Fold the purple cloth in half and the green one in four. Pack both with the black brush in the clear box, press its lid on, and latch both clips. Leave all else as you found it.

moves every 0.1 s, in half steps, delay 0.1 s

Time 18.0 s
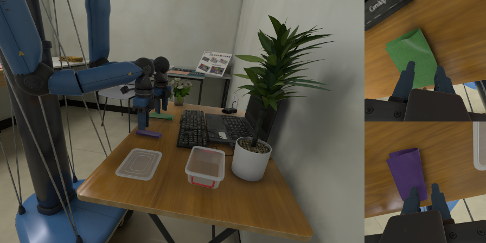C522 R468582424500600500479500402023e397533388 L481582479502599515429512431036e403534489

L502498511495534505500
L500498510497534506500
L500498510497534506500
L500498510495534505500
L502498511493534503500
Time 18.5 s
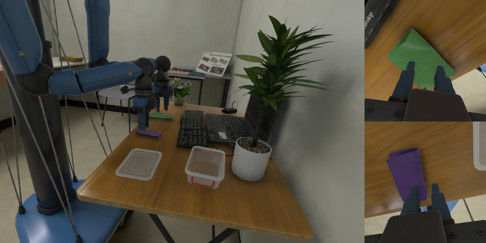C522 R468582424500600500479500402023e397533388 L481582482501599510409506458036e402533488

L502498511495534503500
L502498511495534503500
L502498511495534503500
L502500511495534503500
L502500511495534503500
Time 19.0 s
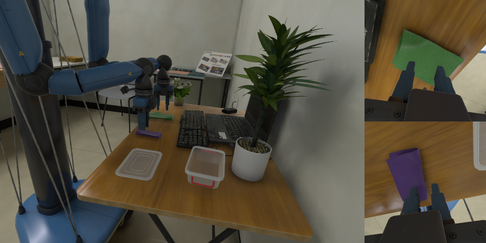C522 R468582424500600500479500402023e397533388 L482581485501600504401501490036e403534487

L500500510494534501500
L501502508494532501500
L501504506496524501500
L501504504498516500500
L500502500500510500500
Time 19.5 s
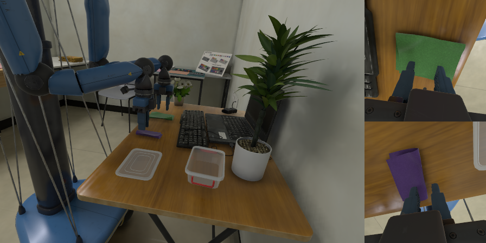C522 R468582424500600500479500402023e397533388 L483582487500600500401500516036e403534487

hold
hold
hold
L495514485500496500500
L489530470500492500500
L491534472500494500500
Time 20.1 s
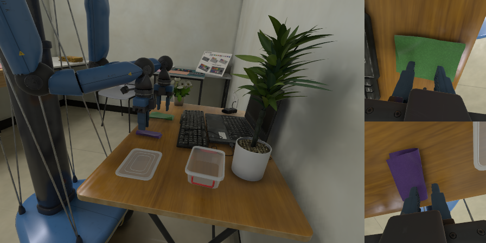C522 R468582424500600500479500402023e397533388 L482585484500600500401500515036e402533487

L495530483500496500500
L497528491
L498526498498500500482
hold
L500504502500500500490
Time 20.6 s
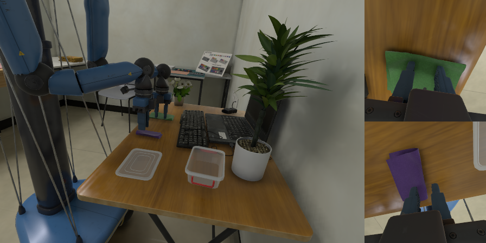C522 R468582424500600500479500402023e397533388 L481592481500600500401500513036e401533488

L500506502500500500490
L498506500500500500490
L498506500500500500491
L498506500500500500490
L498506500500500502490
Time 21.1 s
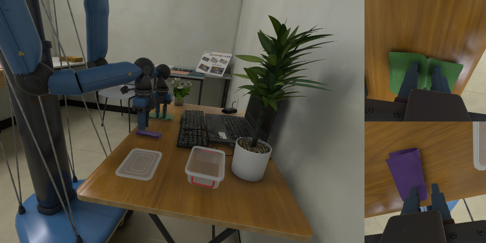C522 R468582424500600500479500402023e397533388 L481592481501600500401501513025e401533488

L498506500500500502490
L500506500500500500495
L500506500500500500492
hold
L498506502500500500495
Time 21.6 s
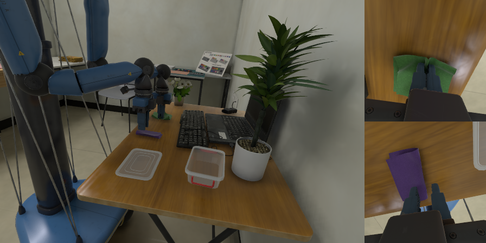C522 R468582424500600500479500402023e397533388 L481592481500600500401500513005e401533488

hold
hold
L503498505501492496500
L509492508504482491500
L515484509505474485500
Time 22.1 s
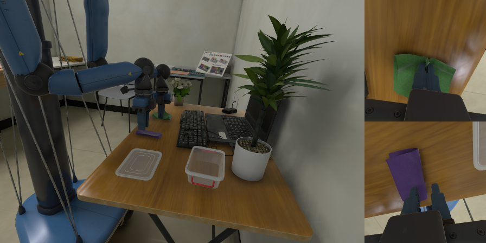C522 R468582424500600500479500402023e397533388 L481591481503600500400503508002e400533488

L518476511505472481500
L520474512505470481500
L520476512505468481500
L520476512505470481500
L518476511505470481500
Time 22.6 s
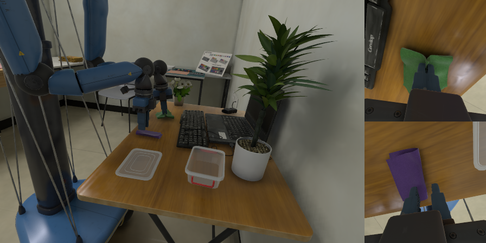C522 R468582424500600500479500402023e397533388 L487585484519598509404520481002e396533489

L518476513505470481500
L518476513505470481500
L518476513505470481500
L518476513505470481500
L516476511505472481500
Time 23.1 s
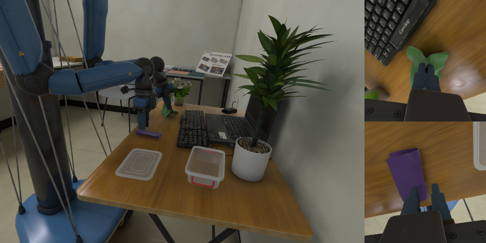C522 R468582424500600500479500402023e397533388 L492579488532592521419538456002e394532490

L513482508507474483500
L500504500509484483500
L486526489511496482500
L475532481511500486500
L469530478506500491500
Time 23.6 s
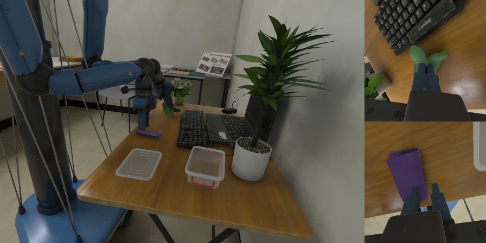C522 R468582424500600500479500402023e397533388 L492580488543584534434555449002e390531495

L466530476
L466528474500502500520
L470524476
L477520482
L488512490
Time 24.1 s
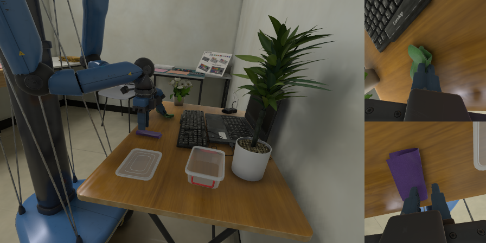C522 R468582424500600500479500402023e397533388 L483587481546582535435558450017e387530501

L494504497
hold
hold
hold
hold
R512516502500498500500 L491484494497500504506
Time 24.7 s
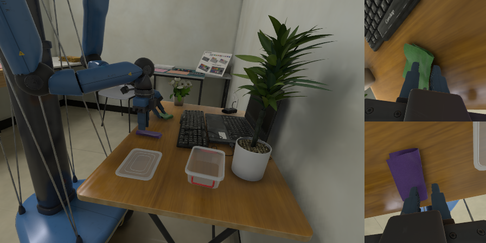C522 R468582424500600500479500402023e397533388 L482588480545582535435557450022e387530501

R523530506 L483472493492500509500
R521534506 L484478499487500518500
R514530502 L488488508484498523500
R506528501 L492494511481498525500
R500524500500500500489 L492496511479500527500
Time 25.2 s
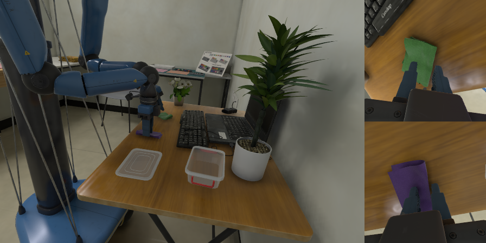C522 R472591425500600500480500402023e401532390 L478583481530592524427539443028e386530497

R498514500 L492498513479500527500
R498504500500500500477 L494498513479500527500
L494498513479500527500
L494496511481500525500
R500504500 L496496509487500518500
